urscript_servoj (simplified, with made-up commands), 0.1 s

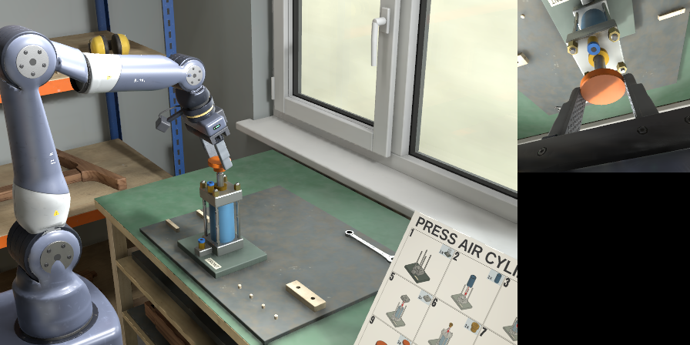R joints -4 7 93 -2 61 6, 474 27 251, 33 0 -94, 1 100 0, 50. Torso joints 391. Base. Camera -233 -1166 826, 52 76 -40, 82 -57 -2
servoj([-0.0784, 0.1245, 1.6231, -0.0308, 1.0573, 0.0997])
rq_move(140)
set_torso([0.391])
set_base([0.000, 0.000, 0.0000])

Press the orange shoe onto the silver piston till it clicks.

servoj([-0.0762, 0.1266, 1.6313, -0.0292, 1.0461, 0.0973])
rq_move(163)
set_base([0.000, 0.000, 0.0004])
